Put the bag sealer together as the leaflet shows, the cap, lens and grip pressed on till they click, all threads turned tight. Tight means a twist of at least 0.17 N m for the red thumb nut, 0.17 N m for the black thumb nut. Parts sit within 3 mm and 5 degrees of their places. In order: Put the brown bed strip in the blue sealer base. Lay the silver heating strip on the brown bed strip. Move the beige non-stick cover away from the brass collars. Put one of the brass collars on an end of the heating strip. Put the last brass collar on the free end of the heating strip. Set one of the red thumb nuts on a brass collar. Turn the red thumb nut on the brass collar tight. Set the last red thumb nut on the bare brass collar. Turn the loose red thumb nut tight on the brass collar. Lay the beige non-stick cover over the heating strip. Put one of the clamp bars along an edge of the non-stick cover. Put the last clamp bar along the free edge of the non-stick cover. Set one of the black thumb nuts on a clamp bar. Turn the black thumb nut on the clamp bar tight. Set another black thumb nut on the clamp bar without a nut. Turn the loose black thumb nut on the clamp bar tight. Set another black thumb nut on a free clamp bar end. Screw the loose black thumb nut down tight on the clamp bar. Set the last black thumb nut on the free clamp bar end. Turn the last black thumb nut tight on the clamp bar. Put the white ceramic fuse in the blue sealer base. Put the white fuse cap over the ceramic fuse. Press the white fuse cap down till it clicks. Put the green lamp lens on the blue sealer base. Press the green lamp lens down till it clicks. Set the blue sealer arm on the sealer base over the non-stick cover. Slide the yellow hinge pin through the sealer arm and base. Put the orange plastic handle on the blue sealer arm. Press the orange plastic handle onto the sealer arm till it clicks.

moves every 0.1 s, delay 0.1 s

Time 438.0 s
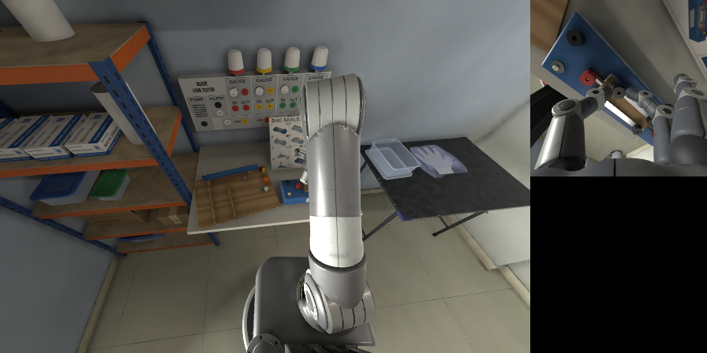C552 R556682390500600500548500588024t500476676i530599675m500523678r470599675e533543323

R500500500500447500500t500497500i500504497r500504497
R500500500500447500500i500515491m500501500r500514492
R501500500500446500500i500518488m500501500r500519487
R500500500500446500500t500499500i500517488r500515489
R500499500500447500500i500509492r500511491
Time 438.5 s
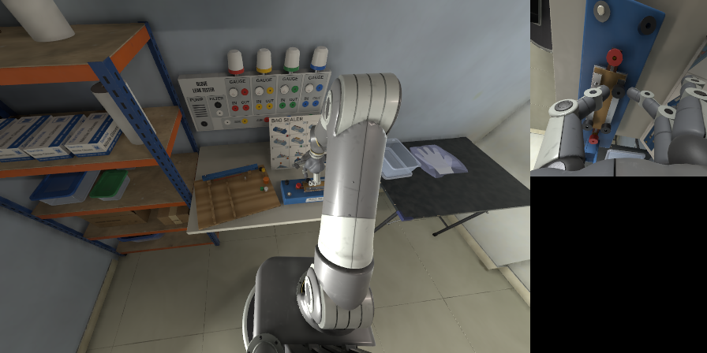C552 R556682390500600500447500585030t500472676i530614666m500525678r470613666e544542322

R500498500500447500500i500509493r500508493
R500498500500447500500i500505496r500506495e514499498
R500498500499447500500i500505496
R500499500499447500500i500505496
R501501500500447500500
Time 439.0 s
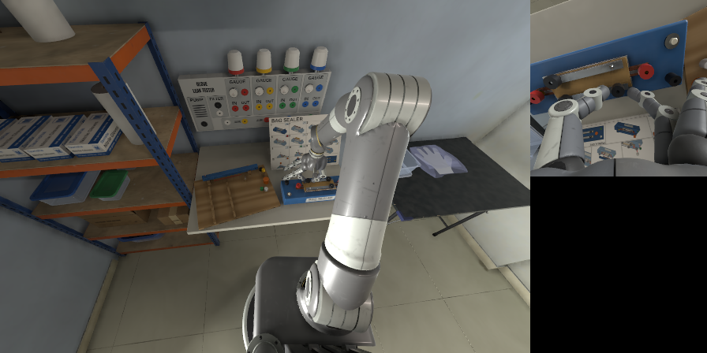C552 R555681390500600500400500497030t500472676i530622659m500526678r470624657e554542321

R501502500500447500500
R500502500500447500500t500504500m500496500r500501500
R499501500500447500500t500505500m500495500
R500501500500455500500m500495500
R500500500500493500500t500501500m500498500
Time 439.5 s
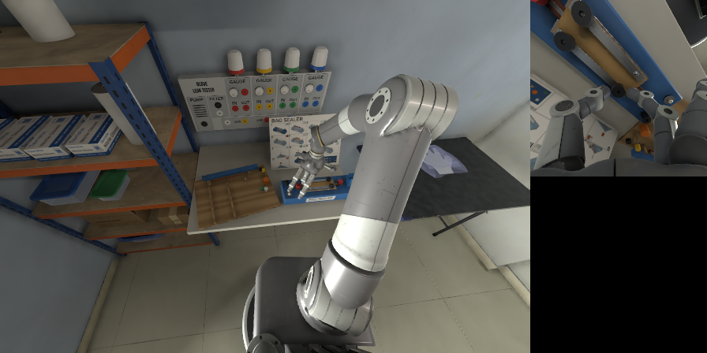C552 R556682390501600500451500413024t500475676i530624657m500522678r470625656e563543320

R500500500500534500500t500505498i500498502m500491497r500497502
R499500500500552500500t500510496i500494505m500483493r500494505
R500500500500554500500t500514495i500493506m500479491r500493506
R500500500500553500500i500492506m500482492r500492506e480497502
R500499500500554500500i500492506m500481493r500492506
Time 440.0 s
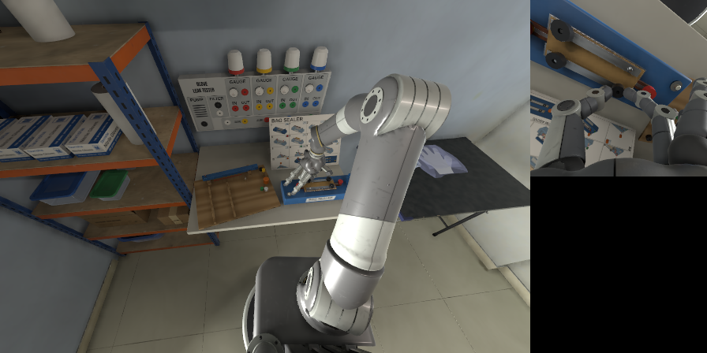C552 R555682390500600500407500464017t500478675i530619662m500518677r470619662e555542321

R500499500500554500500i500492506r500492506
R500500499501553500500i500492505r500492505
R500500499501553500500i500492505r500492505
R500500499500553500500i500492505r500492505
R500500499500553500500i500492505r500492505
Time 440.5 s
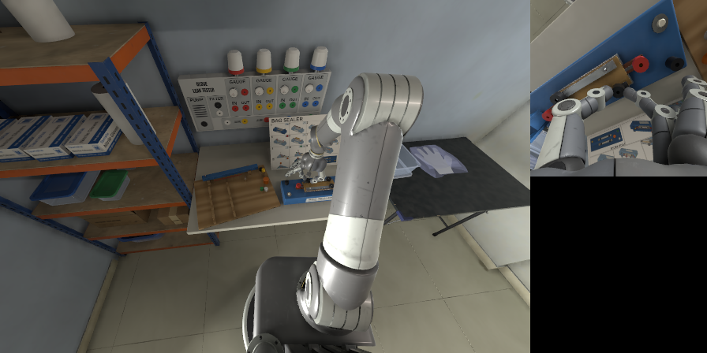C552 R556682390500600500423500563017t500478675i530607670m500518677r470607670e545542322

R500500499500553500500i500493504r500492504
R500500499500553500500
R499500499500553500500e478503503
R499500499500553500500t500511496m500482493r500496501
R499500499500553500500t500508497i500499500m500486495r500498501
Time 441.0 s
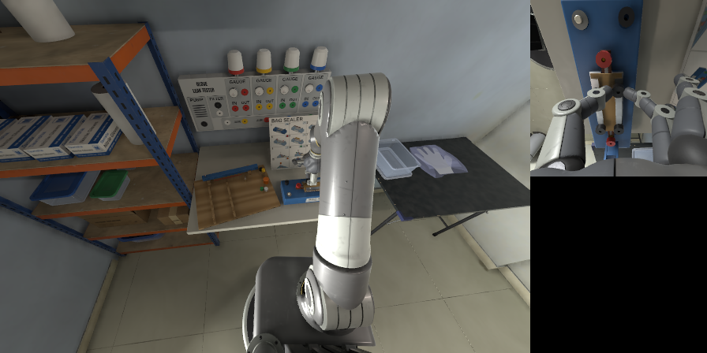C552 R556682390501600500515500599017t500478675i530599675m500519677r470597675e534543323

R499500499500553500500t500503499m500495498r500501500
R499500499500549500500t500499500i500501500m500501500
R499500500500530500500t500498500m500502500
R499500500500510500500t500496500m500502500
Rt500496500m500502499
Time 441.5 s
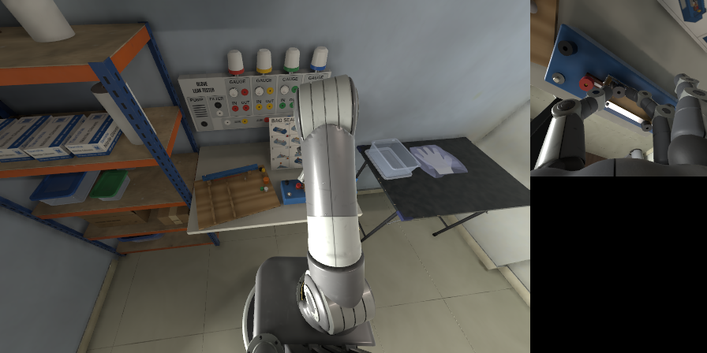C552 R556682390501600500581500559021t500477675i530600675m500522678r470598675e527545324

Rt500498500
R500500500500495500500
R500499500500476500500
R501499500500456500500i500504497m500502500r500505497
R501499500500448500500t500499500i500510494r500511494
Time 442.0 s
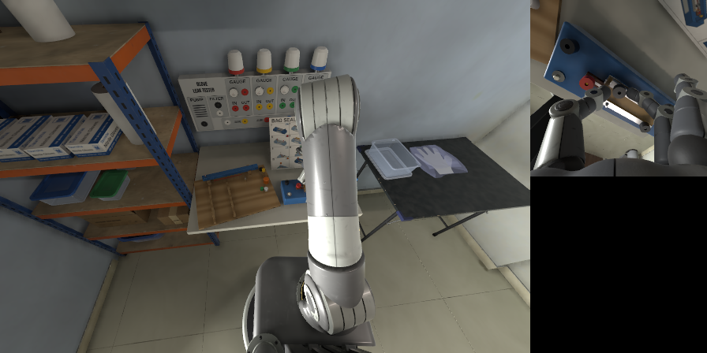C552 R555682390501600500563500577026t500474675i530600675m500524677r470598675e531543324

R500499500500447500500i500513492m500502501r500516490
R500500500500447500500t500498501i500514490r500516489
R500500500499447500500i500512491r500514490
R500500500499447500500i500511491r500510492e516499498
R500500500500447500500t500499500i500508493r500507495
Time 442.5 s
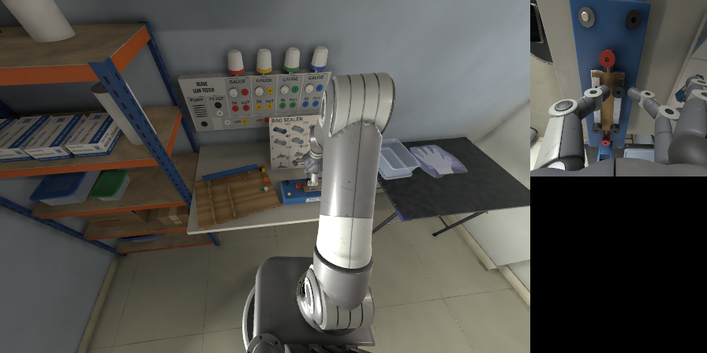C552 R555682390501600500465500594030t500473676i530618663m500526678r470619662e542542322

R500499499500447500500i500505496r500504497
R501498500499447500500
R501498500499447500500i500501499r500501499
R500498500500447500500
R500499500500447501500i500501499
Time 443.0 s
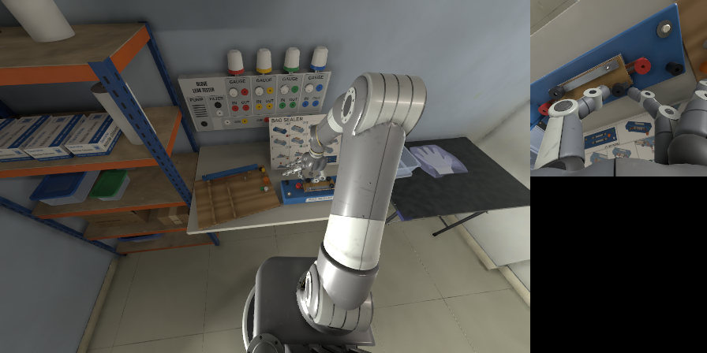C552 R556681390501600500402501517031t500472676i530623658m500526678r470624658e552541320

R500500500500448500500i500503497r500502498
R500502500500448500500i500505496e513502500
R500502500499447500500t500504500i500503497m500496500r500502498
R500501500500447500500t500505500i500502498m500495500
R500501500500455500500m500495500
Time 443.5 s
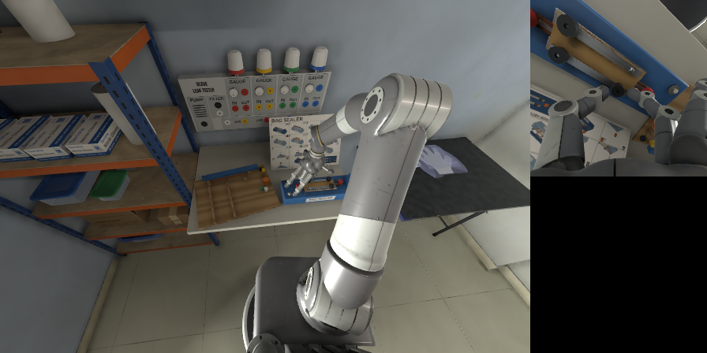C552 R556681390501600500435500424027t500473676i530624657m500524678r470623659e561543320

R500501500500493500500t500501500m500499500
R499500500500534500500t500504499i500498502m500492498r500501499
R499500500500551500500t500510497i500493506m500484494r500498502
R500500500500554500500t500514495m500479491r500494505
R501500500500554500500i500492506m500482492r500492507
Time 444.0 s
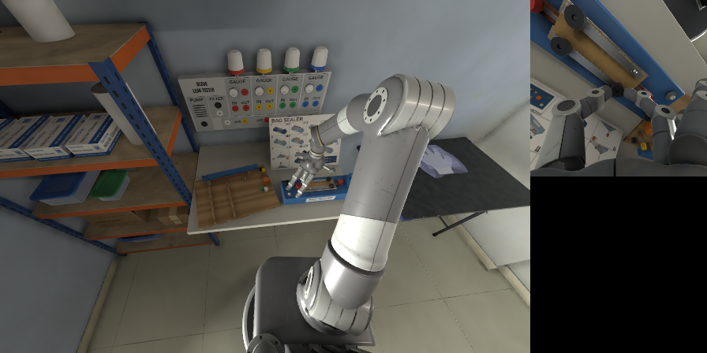C552 R555682390501600500416500446017t500477675i530621661m500518677r470620661e557542321

R501500500500554500500t500513495i500492506m500482493r500491506
R500500499500554500500i500492506r500493505
R500500499500553500500i500492505r500493505
R500500499500553500500t500512496i500492505r500492505e479499502
R500500499500553500500i500492505m500483493r500496503
